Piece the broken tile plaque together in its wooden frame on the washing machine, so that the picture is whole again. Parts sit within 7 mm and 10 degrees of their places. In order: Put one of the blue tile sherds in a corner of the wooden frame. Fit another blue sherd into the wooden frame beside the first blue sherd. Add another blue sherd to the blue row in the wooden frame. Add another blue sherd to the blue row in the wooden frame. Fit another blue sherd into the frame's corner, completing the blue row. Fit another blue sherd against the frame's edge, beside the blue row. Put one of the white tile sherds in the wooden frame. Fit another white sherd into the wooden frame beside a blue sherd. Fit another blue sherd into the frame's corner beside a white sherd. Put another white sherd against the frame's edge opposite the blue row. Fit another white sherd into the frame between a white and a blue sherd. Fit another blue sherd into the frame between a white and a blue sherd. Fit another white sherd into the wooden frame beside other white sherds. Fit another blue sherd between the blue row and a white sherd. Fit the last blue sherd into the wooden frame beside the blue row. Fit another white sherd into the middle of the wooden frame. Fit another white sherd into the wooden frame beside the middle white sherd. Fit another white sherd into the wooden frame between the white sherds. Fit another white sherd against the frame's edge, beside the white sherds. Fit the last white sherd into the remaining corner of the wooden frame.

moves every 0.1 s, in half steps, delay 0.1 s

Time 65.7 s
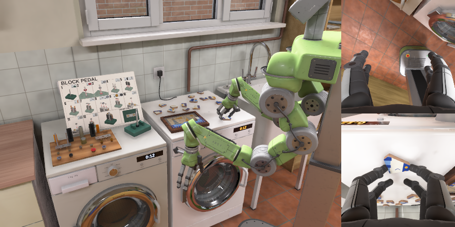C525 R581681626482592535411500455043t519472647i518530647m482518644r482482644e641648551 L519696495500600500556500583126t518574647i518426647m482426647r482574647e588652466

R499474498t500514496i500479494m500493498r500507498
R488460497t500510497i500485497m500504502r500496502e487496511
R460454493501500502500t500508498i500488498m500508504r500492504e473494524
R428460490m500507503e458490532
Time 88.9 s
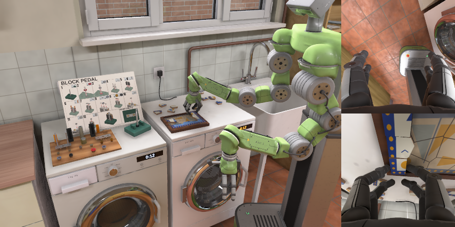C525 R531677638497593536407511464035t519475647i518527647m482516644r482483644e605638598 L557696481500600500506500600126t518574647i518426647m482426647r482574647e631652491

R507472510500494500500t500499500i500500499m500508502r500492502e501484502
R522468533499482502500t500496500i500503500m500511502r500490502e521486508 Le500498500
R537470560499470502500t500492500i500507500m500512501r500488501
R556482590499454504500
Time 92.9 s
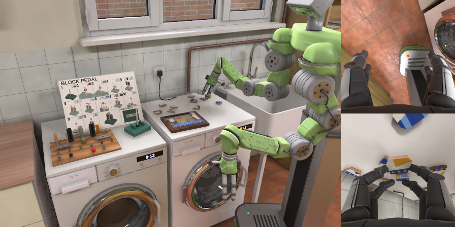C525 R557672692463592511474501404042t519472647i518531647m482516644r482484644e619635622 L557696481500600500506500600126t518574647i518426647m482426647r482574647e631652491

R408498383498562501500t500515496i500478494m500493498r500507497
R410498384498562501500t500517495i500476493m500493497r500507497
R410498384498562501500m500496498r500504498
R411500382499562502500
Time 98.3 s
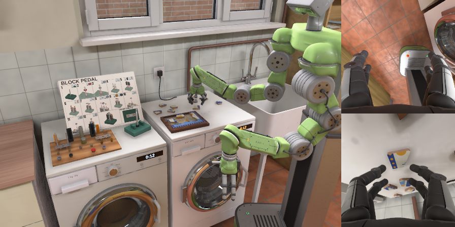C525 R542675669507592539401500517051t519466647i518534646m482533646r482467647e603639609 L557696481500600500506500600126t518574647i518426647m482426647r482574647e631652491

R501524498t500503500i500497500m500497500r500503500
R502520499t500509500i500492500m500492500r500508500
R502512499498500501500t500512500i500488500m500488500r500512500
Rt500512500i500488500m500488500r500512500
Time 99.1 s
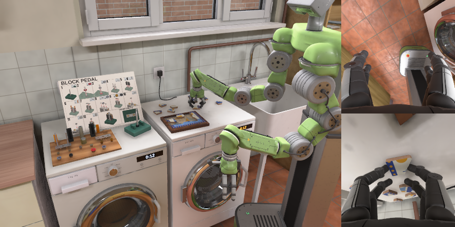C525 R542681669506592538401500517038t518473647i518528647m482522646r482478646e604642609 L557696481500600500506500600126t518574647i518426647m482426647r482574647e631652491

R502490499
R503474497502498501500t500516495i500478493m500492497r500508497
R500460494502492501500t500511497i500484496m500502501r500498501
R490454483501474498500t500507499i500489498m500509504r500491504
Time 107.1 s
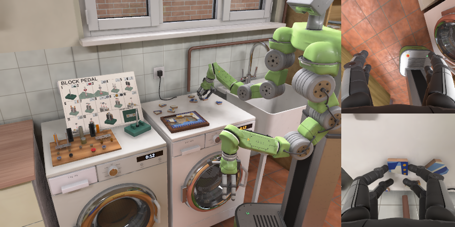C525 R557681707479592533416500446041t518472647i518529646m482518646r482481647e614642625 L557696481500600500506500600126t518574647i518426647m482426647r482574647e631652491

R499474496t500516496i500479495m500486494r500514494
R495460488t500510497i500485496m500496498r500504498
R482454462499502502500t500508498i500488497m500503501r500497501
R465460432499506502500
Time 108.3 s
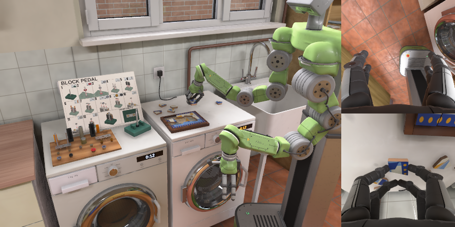C525 R531671660480592534409496458036t518475647i518528647m482506642r482493642e607643607 L557696481500600500506500600126t518574647i518426647m482426647r482574647e631652491

R424500369497510503500t500514496i500479494m500497499r500503499
R425498367497510503500t500513496i500481495m500499500r500502500
R425500367496510505500t500512497i500483496m500500501r500500501
R426500369496510505500t500513496i500481494m500498499r500502499
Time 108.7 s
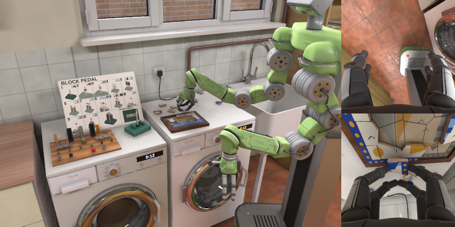C525 R515671633481592534407494465036t518475647i518528647m482506642r482492642e598641598 L557696481500600500506500600126t518574647i518426647m482426647r482574647e631652491

R435504384499508504500t500515495i500479493m500496498r500504498
R444504401499508504500t500516495i500476492m500494497r500506497
R464506434
R482504466497502503500i500477493
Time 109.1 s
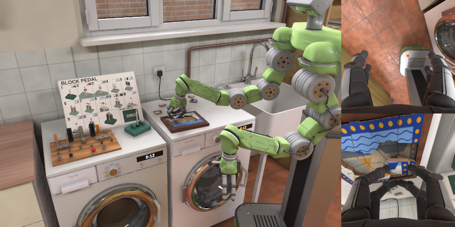C525 R502672609482592535404492472036t518475647i518528647m482506642r482493642e587637589 L557696481500600500506500600126t518574647i518426647m482426647r482574647e631652491

R494504490
Rt500512496i500483495m500501500r500499500
Rt500508498i500489497m500505502r500495502
Ri500488497
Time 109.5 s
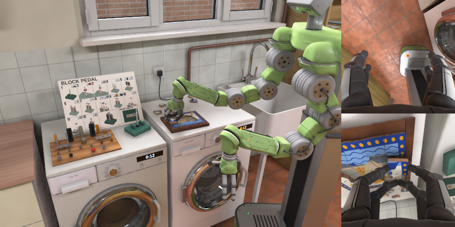C525 R499673604481592534404490473036t518475647i518528647m482506642r482493642e585636587 L557696481500600500506500600126t518574647i518426647m482426647r482574647e631652491

hold
hold
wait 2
R503498503
hold
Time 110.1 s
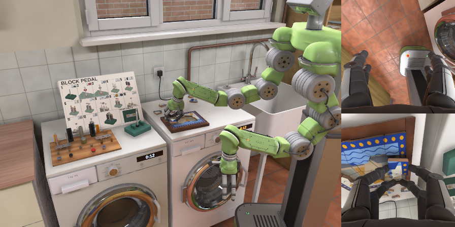C525 R499673604481592534404490473037t518475647i518528647m482510644r482488644e585637587 L557696481500600500506500600126t518574647i518426647m482426647r482574647e631652491

hold
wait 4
R504502499
R504504499
R504508499
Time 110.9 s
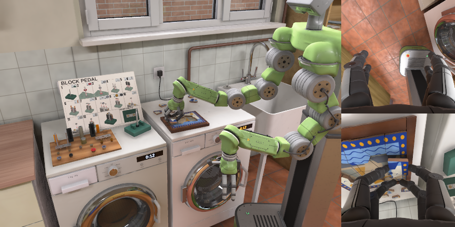C525 R499673604481592534404490473037t518475647i518528647m482510644r482488644e585637587 L557696481500600500506500600126t518574647i518426647m482426647r482574647e631652491

R502510499
R502514499
R502512501
R502508501
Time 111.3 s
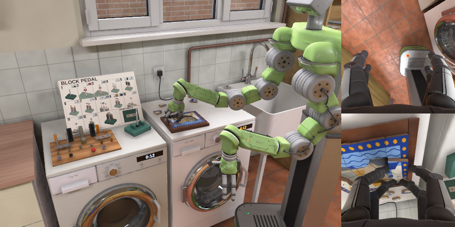C525 R499676604481592534404490473037t518475647i518528647m482510644r482488644e586638587 L557696481500600500506500600126t518574647i518426647m482426647r482574647e631652491

R502504501
hold
Rt500506498i500491498
R502498501502500501500t500502499i500497499
Rt500499500i500501500
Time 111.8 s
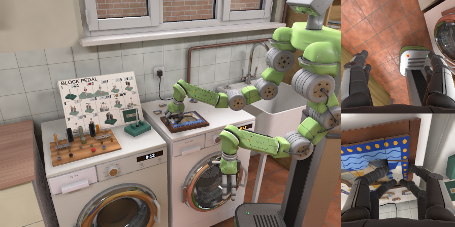C525 R499677604481592534404490473037t518474647i518528647m482510644r482488644e586639587 L557696481500600500506500600126t518574647i518426647m482426647r482574647e631652491

Rt500499500i500501500m500502500r500498500
Rt500498500i500502500m500503500r500497500
R502496499t500498500i500502500m500504500r500496500
R502492501t500495500i500505500m500508501r500491501
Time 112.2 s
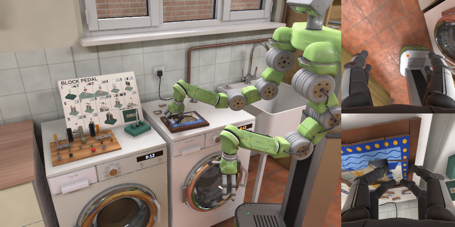C525 R499677604480592535404490473042t518472647i518530647m482512644r482486644e586639587 L557696481500600500506500600126t518574647i518426647m482426647r482574647e631652491

R501480502500502500500t500493500i500508500m500518502r500484502
R501470513t500500499i500501500m500512502r500489502
R501468540501508498500t500497500i500504500m500514502r500488502
R500472573501512496500t500496500i500504500m500511501r500490501
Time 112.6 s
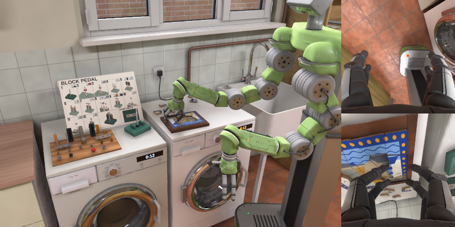C525 R499673606481592535404490474051t518468647i518535647m482526646r482473646e585637587 L557696481500600500506500600126t518574647i518426647m482426647r482574647e631652491

R499480608502518494500i500503500r500491501
R498490632502522492500i500501500
R498504647502526492500i500499500m500503500
R499512645502526492500
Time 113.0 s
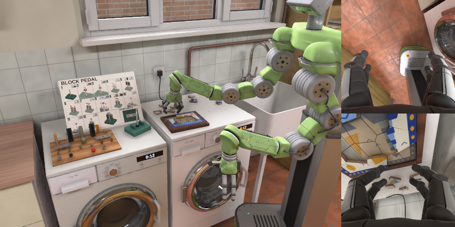C525 R498670629490592538401495487058t518464647i518538647m482535646r482464647e580632595 L557696481500600500506500600126t518574647i518426647m482426647r482574647e631652491

R498518632502522494500
R500520610501518496500i500499500
R500516573501512498500
R502508538501508498500
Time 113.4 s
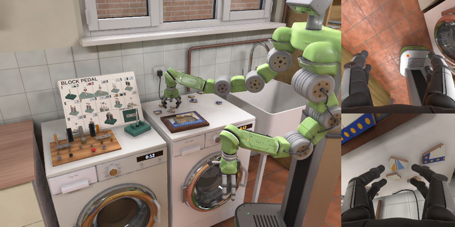C525 R498674656501592539400500503057t518463647i518537647m482537646r482464647e571624610 L557696481500600500506500600126t518574647i518426647m482426647r482574647e631652491

hold
R502498501
hold
hold
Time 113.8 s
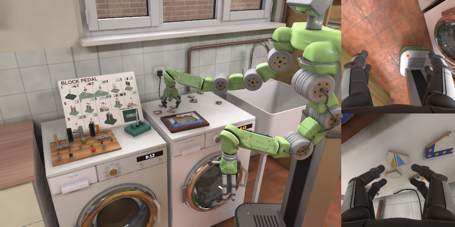C525 R498675657502592539400501504057t518463647i518537647m482537646r482464647e570622611 L557696481500600500506500600126t518574647i518426647m482426647r482574647e631652491

hold
hold
hold
R501498496
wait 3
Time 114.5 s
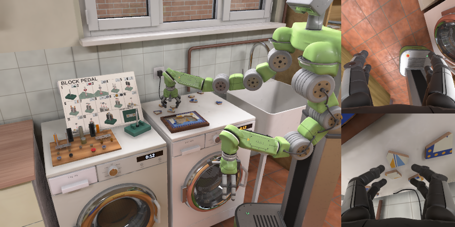C525 R498675657502592539400500504057t518463647i518537647m482537646r482464647e570622611 L557696481500600500506500600126t518574647i518426647m482426647r482574647e631652491

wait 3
R502510499
R502520501499498502500
R502526501
R502522501t500503500i500497500m500497500r500503500
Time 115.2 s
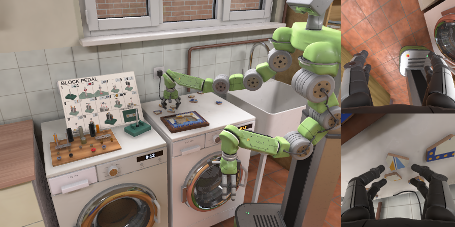C525 R497678657501592539400500504057t518463647i518537647m482537646r482464647e571623611 L557696481500600500506500600126t518574647i518426647m482426647r482574647e631652491

R502518499t500509500i500491500m500492500r500509500
R502510499t500512500i500488500m500488500r500512500
Rt500513500i500488500m500488500r500513500
Rt500500499i500499500m500489500r500507500
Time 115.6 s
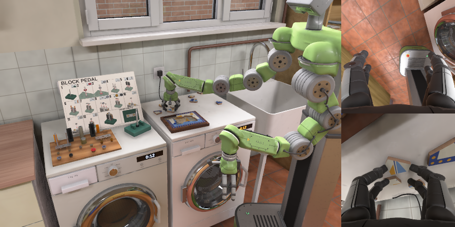C525 R497681657501592539400499504044t518471647i518532647m482528647r482472647e571625611 L557696481500600500506500600126t518574647i518426647m482426647r482574647e631652491

Rt500505498i500491498m500496499r500505498
Rt500511496i500482495m500491496r500510496
R504498499t500516495i500477493m500487494r500515493
R504492499r500513495
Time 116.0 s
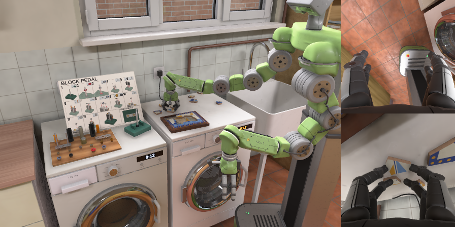C525 R497681657501592539400499504043t518472646i518531647m482518644r482482644e571625611 L557696481500600500506500600126t518574647i518426647m482426647r482574647e631652491

R504474499500498500500t500517495i500476493m500492497r500509497
R505456497502492501500m500496499
R509452490501472502500t500512497i500482496m500504502r500496502
R514458481501450502500t500510498i500485497m500507503r500493503
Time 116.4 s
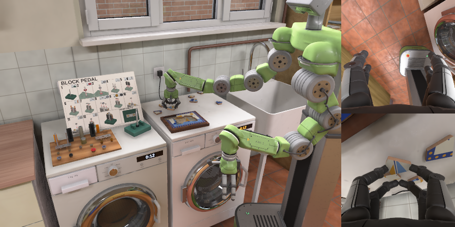C525 R498675657499592539400499499042t518473646i518531646m482508641r482493640e572625610 L557696481500600500506500600126t518574647i518426647m482426647r482574647e631652491

R518472472499428502500t500512497i500482496m500505502r500495502
R520486466499410504500t500514496i500480495m500499500r500501500e570546488 Le498502499
R522496465499400504500t500515496i500478494m500496499r500504499
R523498463499398504500t500517495i500476493m500494498r500506498
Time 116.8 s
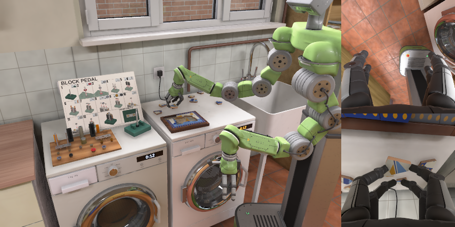C525 R500670651476592532415496448042t518473647i518531647m482513643r482489643e583634608 L557696481500600500506500600126t518574647i518426647m482426647r482574647e631652491

R523500461497398503500
R523500461495398503500
R525500461495396503500
R526500459496396501500
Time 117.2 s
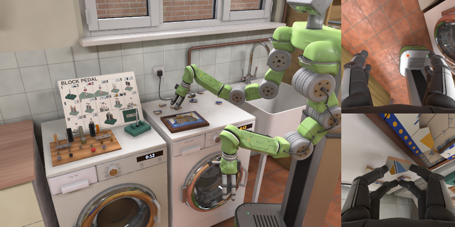C525 R504670642460591506471493405042t518473647i518531647m482508641r482493641e595640609 L557696481500600500506500600126t518574647i518426647m482426647r482574647e631652491

R526500458496398501500
R528498458494398498500
R530498459494396498500
R530498459495396496500
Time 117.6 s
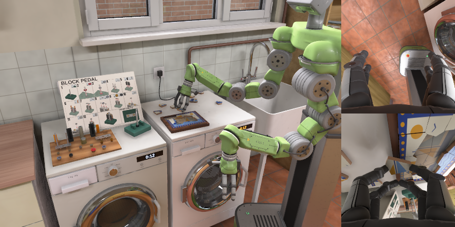C525 R511671632469591471550489414042t518473647i518531647m482508641r482493641e595635614 L557696481500600500506500600126t518574647i518426647m482426647r482574647e631652491

R530498459497398497500
R532498459497398497500
R534500460497396495500
R534500460497398495500
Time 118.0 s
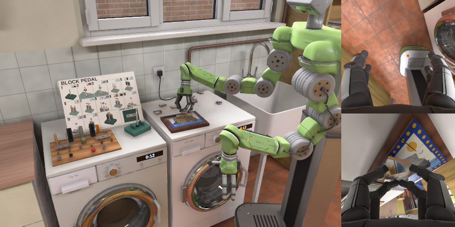C525 R517671624495590457590486460042t518473647i518531647m482508641r482493641e590627616 L557696481500600500506500600126t518574647i518426647m482426647r482574647e631652491

R533502464499406496500
R529506471501420496500e466460482
R520506481501446496500e477486485
R511506489501472498500t500514496i500479495m500502501r500497501
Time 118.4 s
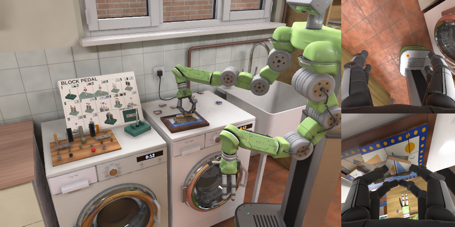C525 R524672618523590463597483519042t518473647i518531647m482508641r482493641e582613613 L557696481500600500506500600126t518574647i518426647m482426647r482574647e631652491

R507502496500488500500t500512497i500481496m500504502r500495502
R504502499t500508498i500487497m500510503r500490503
hold
hold
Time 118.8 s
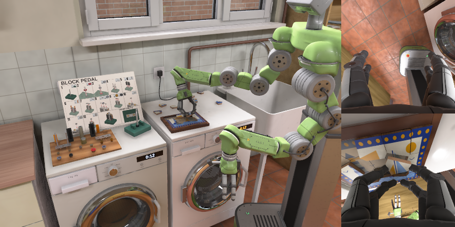C525 R525673617527590465595483527042t518473647i518531647m482514644r482487643e581613612 L557696481500600500506500600126t518574647i518426647m482426647r482574647e631652491

hold
hold
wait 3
R501500498498500499500
R501502498497502497500
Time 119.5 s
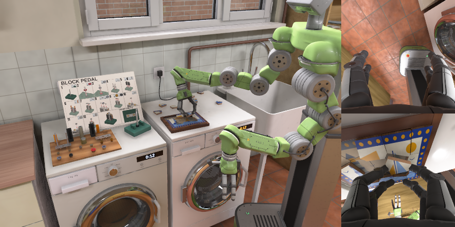C525 R525673617526590464595483527042t518472647i518531647m482518644r482483644e581613612 L557696481500600500506500600126t518574647i518426647m482426647r482574647e631652491

R501506498
R501510498498500499500
R501512498
R502508499
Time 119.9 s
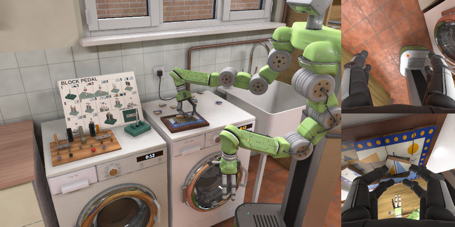C525 R524675617528589463595482527042t518472647i518531647m482518644r482483644e579614613 L557696481500600500506500600126t518574647i518426647m482426647r482574647e631652491

R504506499
R504502501
R501500502
R501498502t500506498i500490498
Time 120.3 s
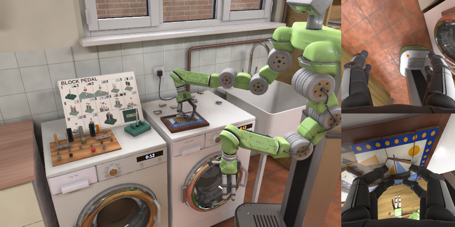C525 R525676617528589463595482527042t518472647i518531647m482518644r482483644e579615613 L557696481500600500506500600126t518574647i518426647m482426647r482574647e631652491

R502498501498500499500t500502500i500497500
Rt500499500i500501500
Rt500499500i500501500m500502500r500498500
Rt500499500i500502500m500503500r500497500
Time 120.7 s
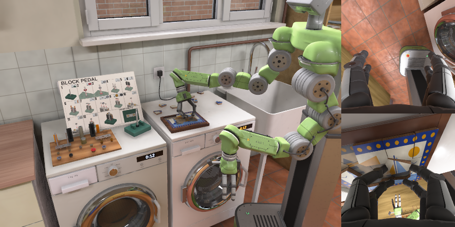C525 R524676618528588462595482527045t518471647i518533647m482518644r482483644e579614614 L557696481500600500506500600126t518574647i518426647m482426647r482574647e631652491

R502496499t500498500i500502500m500504500r500496500
R502492501t500495500i500505500m500508501r500492501
R503482503500504500500t500493500i500507500m500514502r500485502
R506474510500510500500t500500499i500501500m500508502r500491502
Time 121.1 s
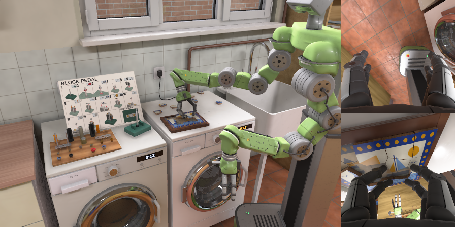C525 R524675618528588462595482527052t518467647i518536647m482524645r482477645e579614614 L557696481500600500506500600126t518574647i518426647m482426647r482574647e631652491

R509470536499530502500t500497499i500504499m500510501r500489501
R513474564501554504500t500497500i500502500m500507501r500492501
R518482599502580507500i500501499m500506500
R522490620504598509500i500499500
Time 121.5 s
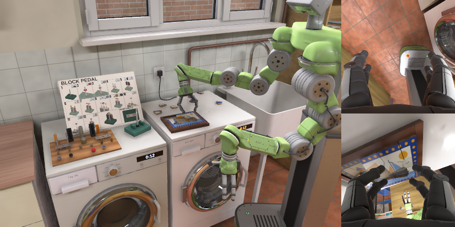C525 R525670627515589456599484500060t518463647i518540647m482536647r482465647e583615617 L557696481500600500506500600126t518574647i518426647m482426647r482574647e631652491

R525498634506608508500r500498500
R528500632509610507500m500501500
R527502634509612505500
R525504634510612503500
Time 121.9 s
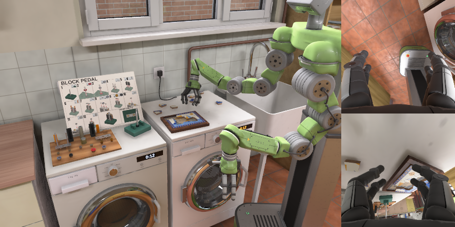C525 R529670654478590464572490431060t518462647i518538647m482538646r482462647e597632626 L557696481500600500506500600126t518574647i518426647m482426647r482574647e631652491

R524510636512612501500
R527514634513612499500
R526514622511602499500
R521512603509586498500
